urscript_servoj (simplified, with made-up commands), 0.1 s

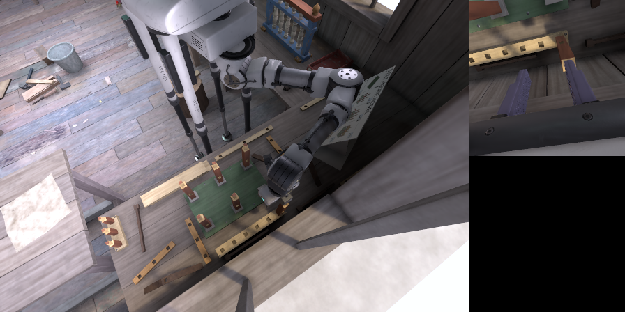R joints -31 97 82 113 -99 -95 -74, 643 -198 252, 0 0 -100, 16 99 0, 45. Torso joints 670. Base. Camera 721 -387 956, -36 24 -90, 66 75 -6
servoj([-0.5354, 1.6872, 1.4230, 1.9674, -1.7345, -1.6639, -1.2864])
rq_move(151)
set_torso([0.670])
set_base([0.000, 0.000, 0.0000])

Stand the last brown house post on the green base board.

servoj([-0.5768, 1.6666, 1.4362, 1.9236, -1.7033, -1.6680, -1.1977])
